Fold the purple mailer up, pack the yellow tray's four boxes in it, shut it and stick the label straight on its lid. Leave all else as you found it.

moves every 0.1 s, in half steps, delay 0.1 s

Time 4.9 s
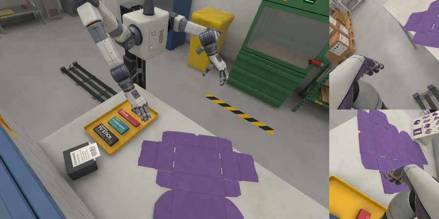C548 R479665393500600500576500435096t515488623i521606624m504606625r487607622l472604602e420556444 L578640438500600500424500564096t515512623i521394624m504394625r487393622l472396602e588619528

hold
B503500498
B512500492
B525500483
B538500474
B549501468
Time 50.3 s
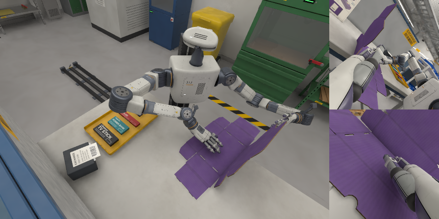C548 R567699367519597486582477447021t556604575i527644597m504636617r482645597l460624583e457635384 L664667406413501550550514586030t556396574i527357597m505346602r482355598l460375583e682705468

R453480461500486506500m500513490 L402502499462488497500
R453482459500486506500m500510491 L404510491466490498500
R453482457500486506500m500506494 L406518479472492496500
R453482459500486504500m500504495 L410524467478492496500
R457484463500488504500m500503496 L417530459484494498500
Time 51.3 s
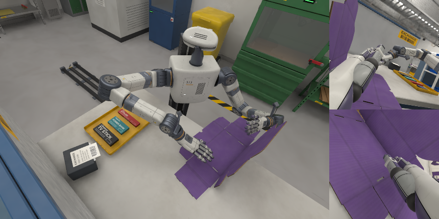C548 R545690349513599491593484466030t556604575i527644597m504653602r483645597l460624583e444630396 L621676395409524533540548578030t556396574i527357597m505346602r482355598l460375583e662725462

hold
L502502500
B499500501
B497498508
B494494520
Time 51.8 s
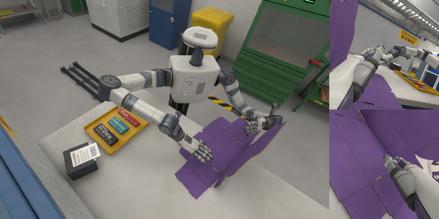C548 R545690349513599491593485467030t556604575i527644597m504653602r483645597l460624583e444631396 L620676395408524532540548578030t556396574i527357597m505346602r482355598l460375583e662725462

B491491533
B487489545
B483487555
B479484564
B477484570
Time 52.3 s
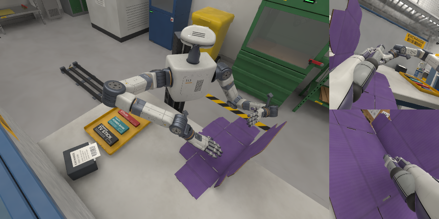C548 R559690354514599493597485482030t556604575i527644597m504653602r483645597l460624583e451631387 L626676412404524517527548583030t556396574i527357597m505346602r482355598l460375583e657725482

B475484575
B473485576
B473488574
B474490572
B476491566
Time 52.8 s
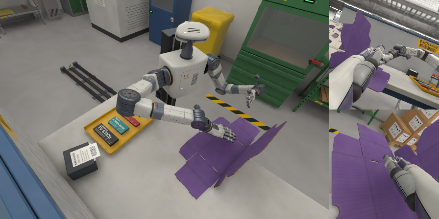C548 R580689371515599497599485507030t556604575i527644597m504653602r483645597l460624583e469631374 L630676443403524492505548588030t556396574i527357597m505346602r482355598l460375583e641725522

B478493559
B481496548
L500500500 B486498536
B491499524
B496500512
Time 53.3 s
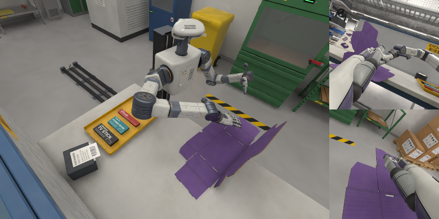C548 R596689391516599500595485527030t556604575i527644597m504653602r483645597l460624583e485631370 L629676472407524472487548587030t556396574i527357597m505346602r482355598l460375583e624725550

hold
hold
hold
hold
Lm500498498
Lt507505503i500503504m500500499
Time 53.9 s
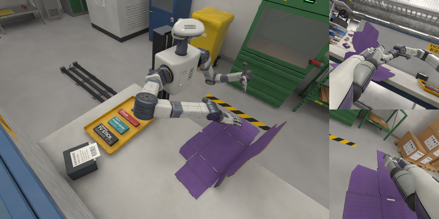C548 R597689392516599500595485528030t556604575i527644597m504653602r483645597l460624583e487631370 L630676474407524471486548587030t556396574i527357597m505346602r482355598l460375583e623725553

Lt521527517i499513513m500506506r500516513l500505505
Lt518556535i498523520m501526518r503561522l504535521
Lt489581545i498531521m502539519r506596495l514573508
Lt443591534i498522513m502538513r507583455l518577476
Li499515507r499543449l510549459
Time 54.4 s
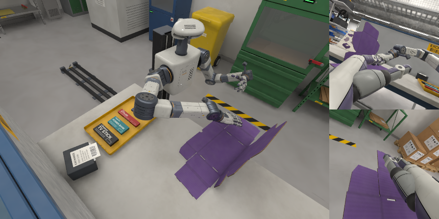C548 R597689392516599500595485529030t556604575i527644597m504653602r483645597l460624583e487631370 L629676474407524471486548587065t567462616i525384620m506380623r492438610l472432602e623725553

Lt465534501m500508501r500509473
Lt488513497r502501493l504500487
Lt494504498r501500497l502499495
Rt502499500i500499501 Lt495502499l501499497
Rt517484509i499491509m500495505r500493507
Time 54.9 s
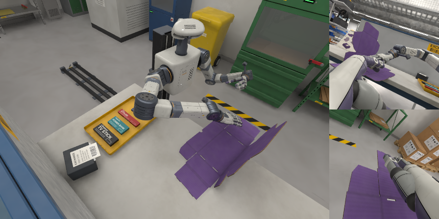C548 R597689392516599500595485529030t556604575i527644597m504653602r483645597l460624583e487631370 L629676474407524471486548587096t517511623i524394624m506393625r490460567l479461561e623725553

Rt522456528i498479519m501481515r502457523l502481515
Rt503427543i498471523m502469520r505412508l511439518
Rt461410542i498472518m502461517r507409470l517419489
Rt441424523m501472509r506442451l515438460
Rt452454505i499491504r503481463l511475463
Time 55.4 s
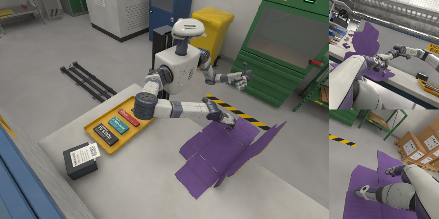C548 R597690392516599500595485529078t553520624i524611622m506615624r489547594l470548591e487631370 L629676474407524471486548587096t515513623i524394624m506393625r490460567l478461560e623725553

Rt477479497l505497483
Rt491493498m500498500r500499493l502500495
Rm500499500l501501496
Rr500501497
R498498492500498500500 L496502492496498496500t500485502i500515502m500510501
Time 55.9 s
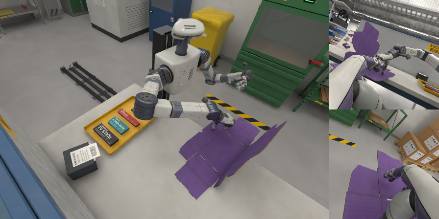C548 R597689392516599500595485529096t515488623i524606624m506606625r490540567l479539560e487631370 L629676474407524471486548587096t515513623i524394624m506393625r490460567l478461560e623725553

R494492472498494502500 L486504474488494488500t500483502i500517502m500513501
R489486448496488504500 L475508452480492480500t500485501i500515501m500512500
R485480426496484506500 L465512430470488470500t500490500i500511500m500511500
R481478414496480506500 L457516419464484464500t500489500i500511500m500511500
R479478408496478506500e504514496 L453516415461482463500t500494500i500510500m500512500
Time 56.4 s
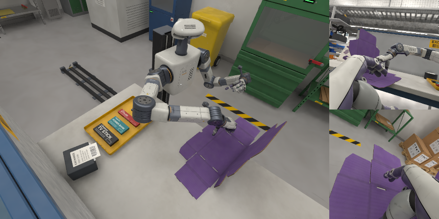C548 R595687382513599499593488536096t515488623i523606624m506606625r490540566l479539560e486635369 L625678464413532462489562578069t515495625i524413626m506408626r490460567l478461560e620729546

R479482406494478506500 L453516415461484463500t500496500i500505500m500511500
R481486404494478506500 L455516415459484463500t500497500i500502500m500505500
R481492404494478508500 L455518415459482463500i500501500m500503500
R481498408494478508500 L455518417462482465500t500497500e464514464
R481498416494480506500 L459516425466484466500t500497499i500503499m500503499r500500499e488504488
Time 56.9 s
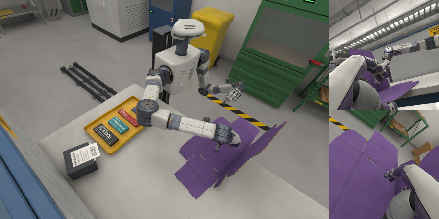C548 R589682357508600497584495554096t515488623i523606624m506606625r490540566l479539560e490639368 L614683440434540437505586550050t515486625i524422626m506421626r490460567l478461560e608737528

R485500432496484506500 L469514440474488472500t500499500i500500499m500501500e500498500
R491500454496490504500 L477512458480492480500e502498500
R496500478 L490506480i500499500m500499500
L496502496498498498500
hold
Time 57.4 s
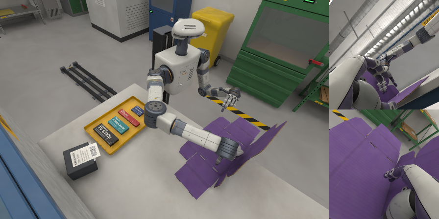C548 R585682341505600495577500564096t515488623i523606624m506606625r490540566l479539560e498640367 L607686425449538423521593531047t515485625i524422625m506423625r490460566l478461560e606737526

hold
L502500500
hold
R500500498
R502500498 L502498500
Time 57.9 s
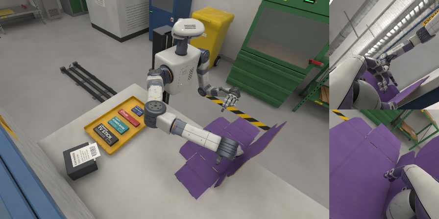C548 R585682341505600494577500564096t515488623i523606624m506606625r490540566l479539560e498640367 L607686425449538423521593532047t515485625i524423625m506422625r490460566l478461560e606737526

hold
hold
hold
R492520502500498500500 L492508494498500502500e496502504
R486538504 L484514488496502502500e494502506
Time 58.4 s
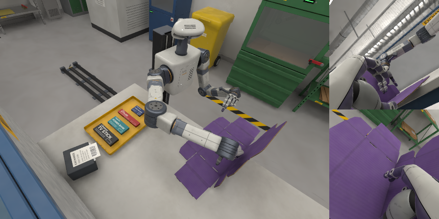C548 R585682341505600494577500564096t515488623i523606624m506606625r490540566l479539560e498640367 L607686425449538423521593531047t515485625i524423625m506422625r490460566l478461560e607737526

R484546504500498500500 L480518484496502502500e498502508
R488542502500498500500 L480518484496502502500e492502502
R494536502 L480518484496502504500e484504496
R498528500 L480516484496502504500e490502498
R500526500 L482518484496502502500e498502502
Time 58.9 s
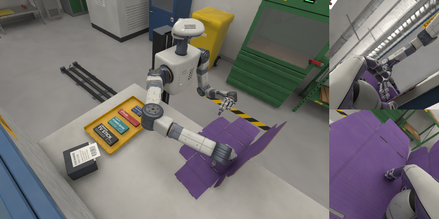C548 R583693342505600495576500565096t515488623i523606624m506606625r490540566l479539560e495644366 L602690422447534422519594528047t515485625i524423625m506422625r490460566l478461560e604738527

R500532500 L484518486496502502500e500502502
R500532500 L492512490e498502500
R500532498
hold
Rt502502501m501501502
hold
Rt502503501i501500500
Rm501502502 L504502494
